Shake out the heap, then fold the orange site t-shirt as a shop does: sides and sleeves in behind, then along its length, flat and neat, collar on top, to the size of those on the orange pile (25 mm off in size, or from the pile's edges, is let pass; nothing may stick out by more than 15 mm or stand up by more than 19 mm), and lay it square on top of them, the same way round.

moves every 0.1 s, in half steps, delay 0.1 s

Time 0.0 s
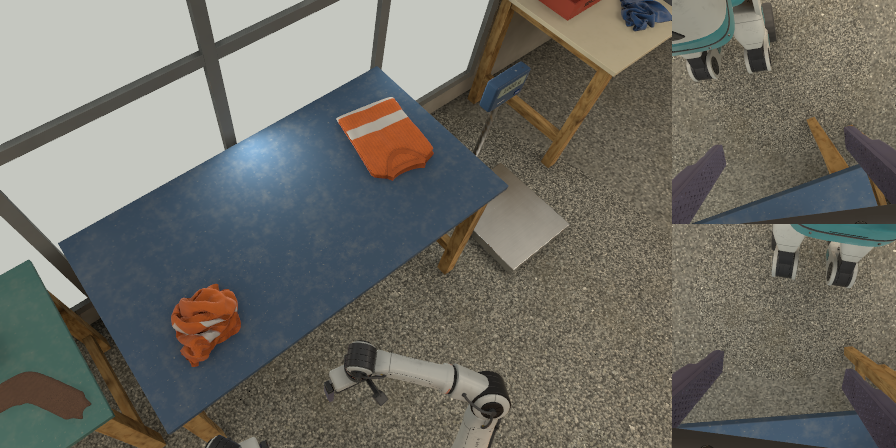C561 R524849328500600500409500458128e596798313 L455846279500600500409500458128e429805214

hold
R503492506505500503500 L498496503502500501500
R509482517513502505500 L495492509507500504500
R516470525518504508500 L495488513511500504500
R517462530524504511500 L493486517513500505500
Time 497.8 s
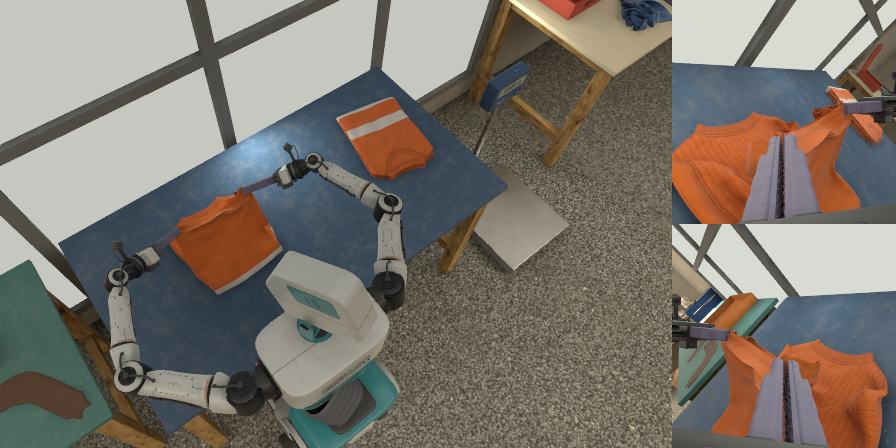C561 R433880498408529473501569572004e555862472 L382880459547533582572431487003e378860333

R517470482516486512500 L515470481516514512500
R519470483516486512500 L518468480516516512500
R518470480516484512500 L517470478519516511500
R519470479517484514500 L515472477521514512500
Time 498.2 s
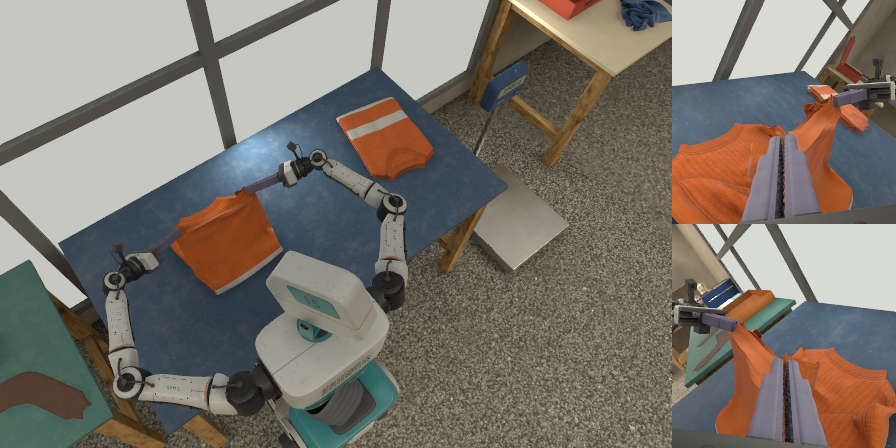C561 R437874494409525467487559580004e558862471 L386874454553526581575441470003e377861330

R520472477519486515500 L518470476521514512500
R522472478518486517500 L521470475522514514500
R520470477519486520500 L519472474523514515500
R521474475519486520500 L521474475524514514500
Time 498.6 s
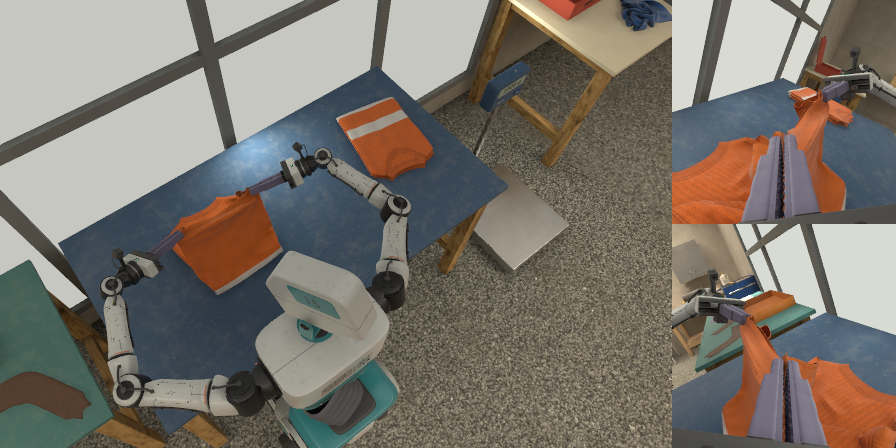C561 R441867489410519461472545585004e561864471 L390867449559519579577455454003e377863326

R521476475520488518500 L520476477523514513500
R521476475520488518500 L519478474522514514500
R519480474518488517500 L518478476520512513500
R518482476515488515500 L518482476519510511500
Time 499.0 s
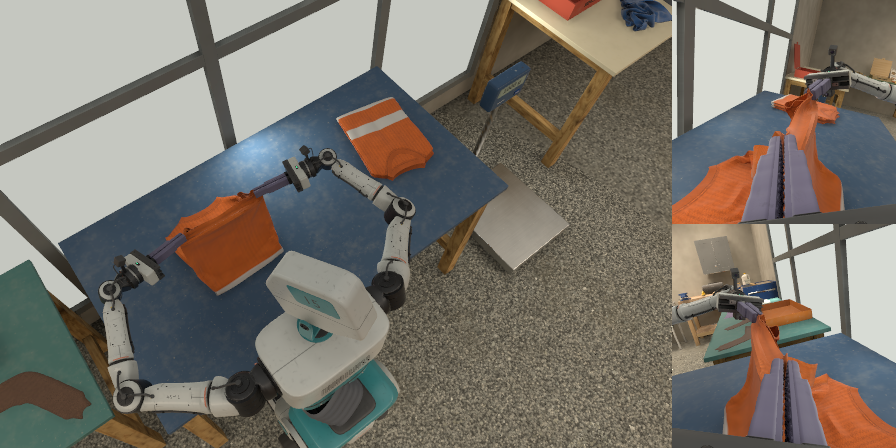C561 R446862483412513455460527587004e565866470 L394862443564512575575472440003e378865323

R516484479513488514500 L517484478517510510500
R515486481511490513500 L515486481515510511500
R512488484510492510500 L513488485511508509500
R508494491506496506500 L508494491507504504500
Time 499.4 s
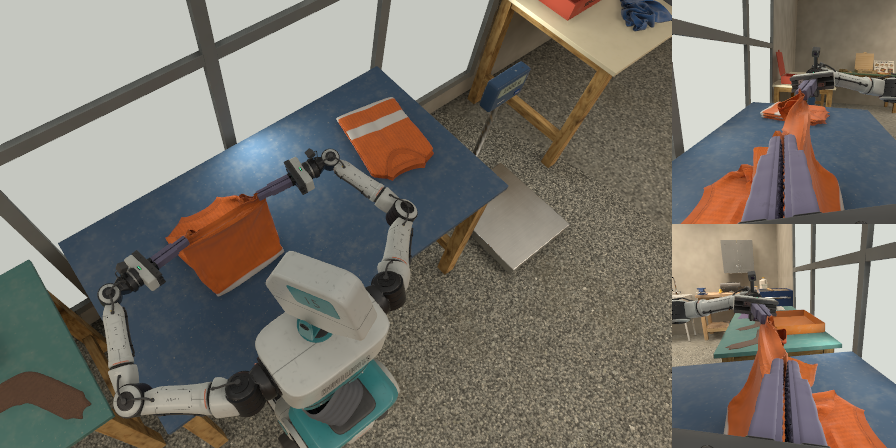C561 R449859479414509450451515586004e566867469 L398859439569509572573485433003e378866321

L502498497
hold
hold
R500500500502500501500
B498500500
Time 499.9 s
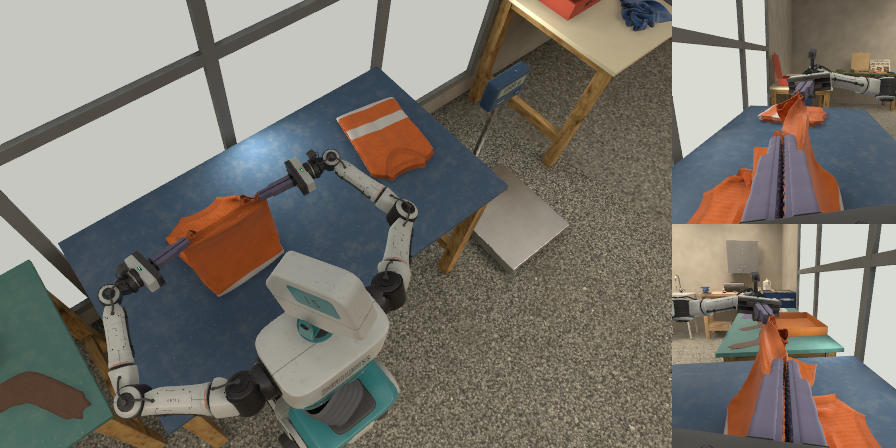C561 R449859479414509449451514586004e566867469 L398859438569508572572486432003e378866321

B490500500
B477500500
B463500500
B452500501
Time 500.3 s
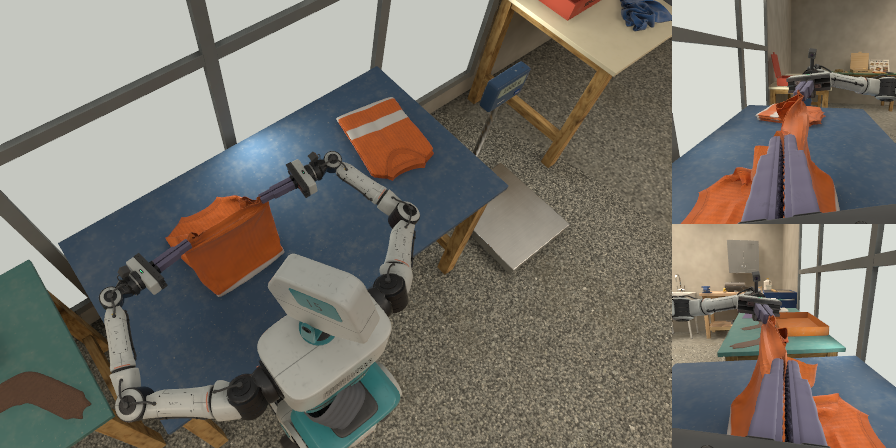C561 R453859474414509449451514586004e572867462 L402859434569508572572486432003e384866314

B444500501
B441500501
B442500500
B448500500
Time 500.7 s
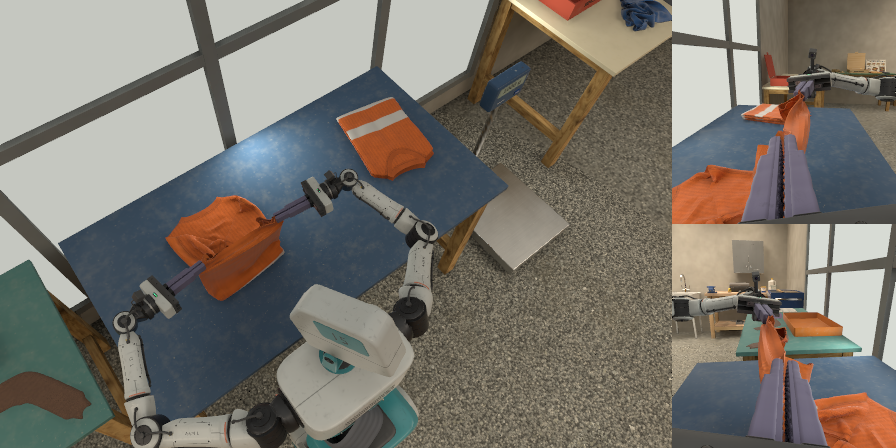C561 R468859454414509449451513586004e587867442 L416859413569508572573486433003e399866293

B456500500
R499502502 B468500501
B482500501
hold
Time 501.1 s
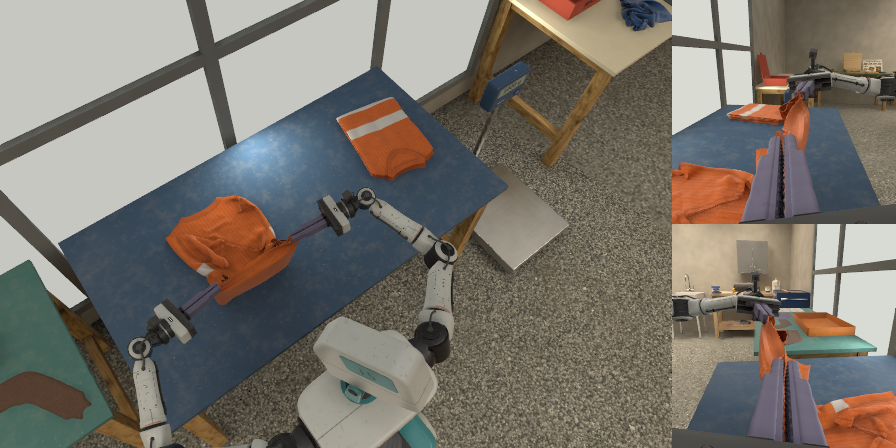C561 R479859439414509449451513586004e596867430 L427859399568508572573486433003e408866281

hold
hold
hold
hold
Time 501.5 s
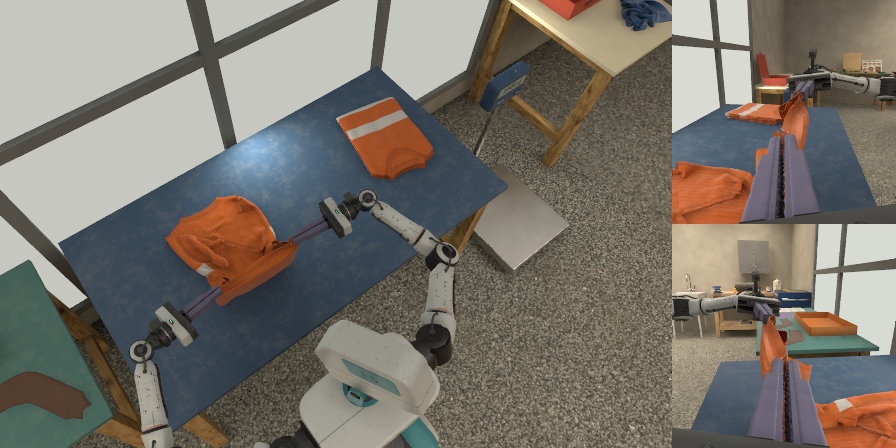C561 R478859440414509449450513586004e596867430 L427859399569508572573486433003e408866281

hold
L500500500
hold
hold
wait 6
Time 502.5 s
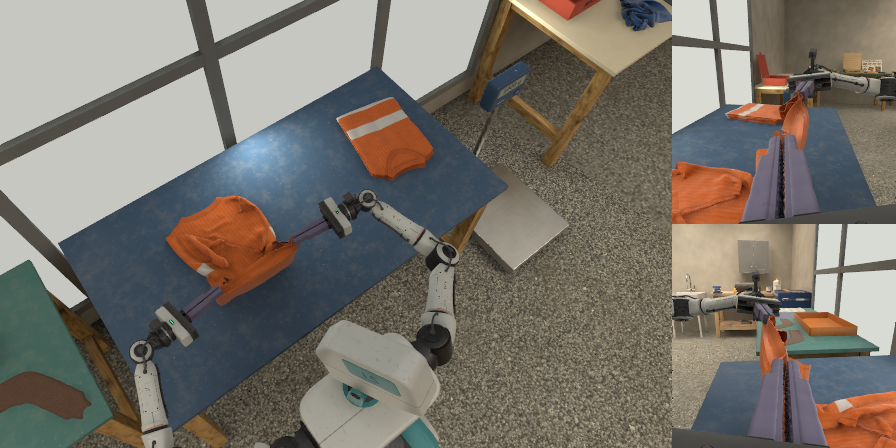C561 R478859440414509449451513586004e596867430 L427859399569508572573486433003e408866281

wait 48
R506506494505498503500 L506506494504502505500
R510512487513496505500 L510512487508504511500
R514514483515496506500 L513514482510504515500
R517516482517496507500 L515516481510504515500
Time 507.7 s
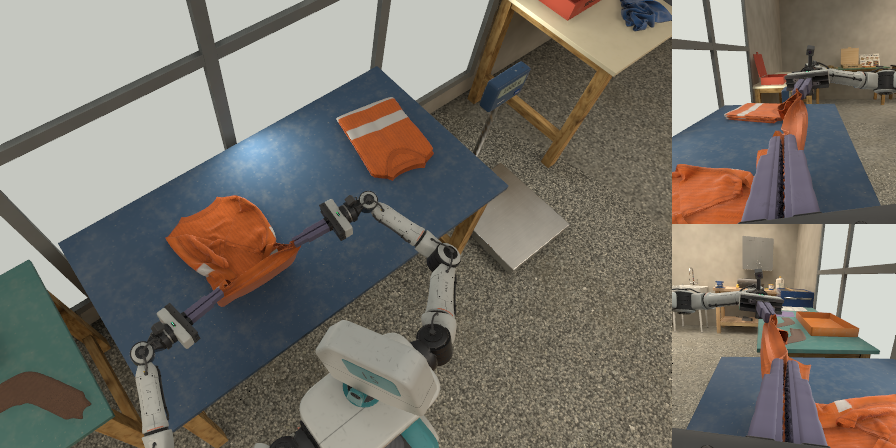C561 R480861437415510448449505586004e598868429 L429861397569509571572494431003e408867279

R518518480518496508500 L516520479511504518500
R516522479521494507500 L516520479513506519500
R517522478521494507500 L517522478513506519500
R520524477522494510500 L517522478513506521500
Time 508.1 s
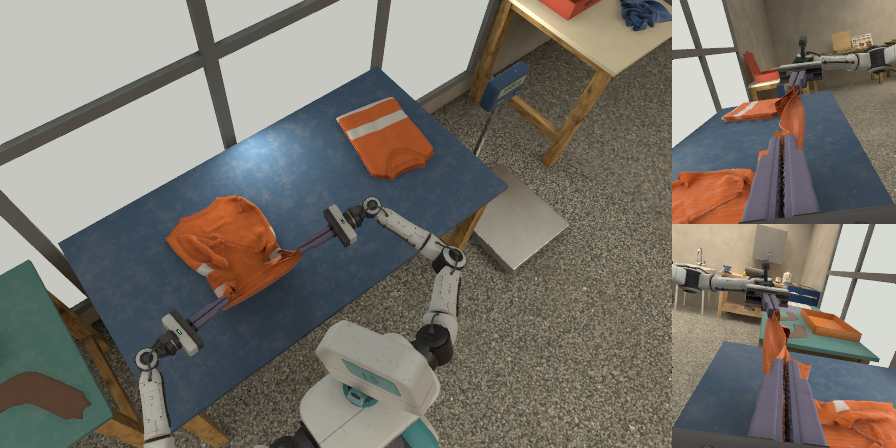C561 R484866433416513447446490583004e602870427 L433866392570512570569510429003e409868274

R523524476524494511500 L518524476515506522500
R521526475525494509500 L519528474515508522500
R521528475525494509500 L520528472517508523500
R522530473526494510500 L520528472516508525500
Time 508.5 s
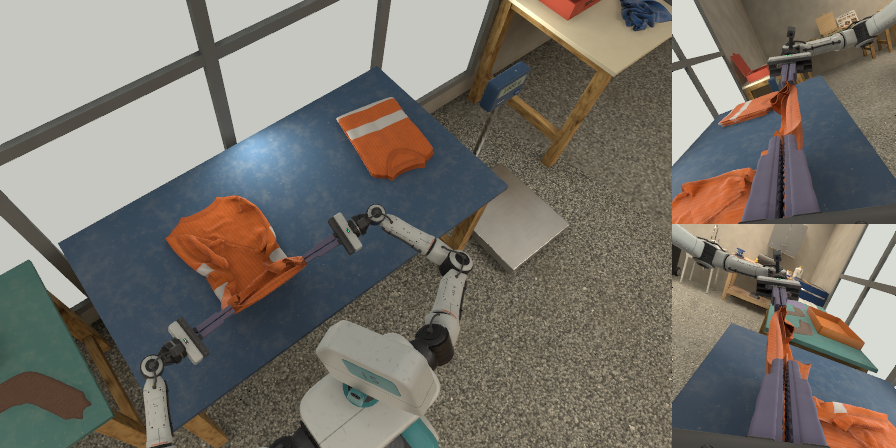C561 R488871427417516447444470577004e608871425 L437871386571516568562530428003e410869269

R522532473528492511500 L522530473516508525500
R522532473528492511500 L522532473516508525500
R524532474526492510500 L520534472516508525500
R525534473527490508500 L521534471514510524500
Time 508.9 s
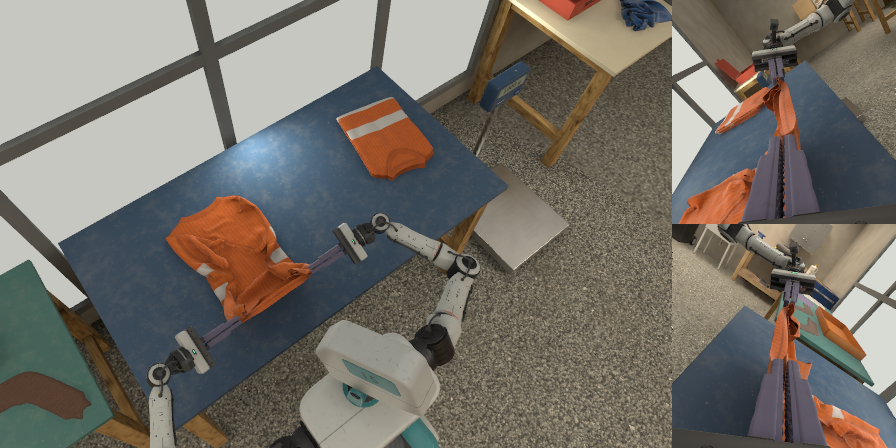C561 R493878421418521446444450566003e614872422 L441879380572521567551550430003e411869263

R523536472528488507500 L523536472513510526500
R523538472527488506500 L523538472513512526500
R525538473527490506500 L521538471511512525500
R522538473527490506500 L520538472511512525500
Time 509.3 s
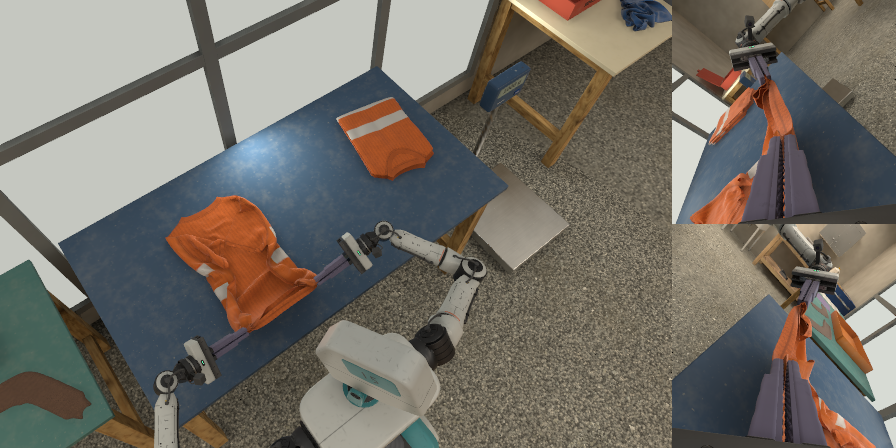C561 R498887415422528445442435549003e619872419 L446887374572528563534565432003e413868258

R522540473527488506500 L520540472511512525500
R521540475527488506500e521488491 L520540472511510525500
R520538477528488507500 L519538474513510526500
R520536477527488506500 L518536476511512525500
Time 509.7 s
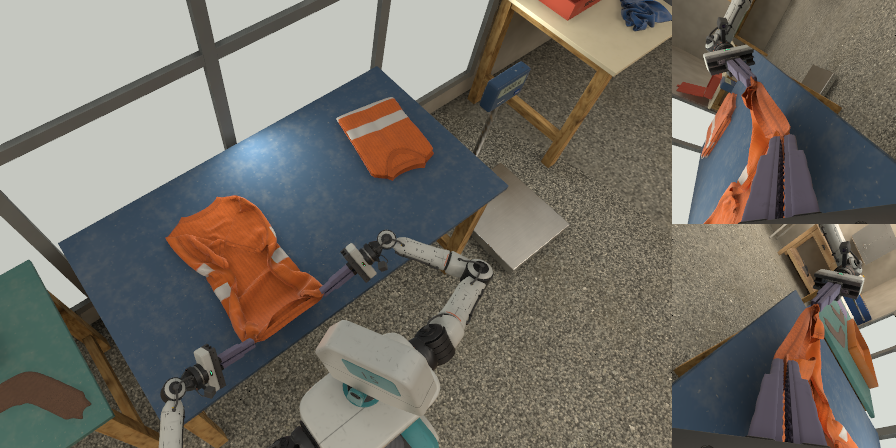C561 R503895409425536445442424529003e623870417 L451895368571536561515576437003e414867253

R519536479524490507500 L515536477511512522500
R518534480524490507500 L517534478511512522500
R518532480522490506500 L514532478512510520500
R517532482520490505500 L513532480510510519500
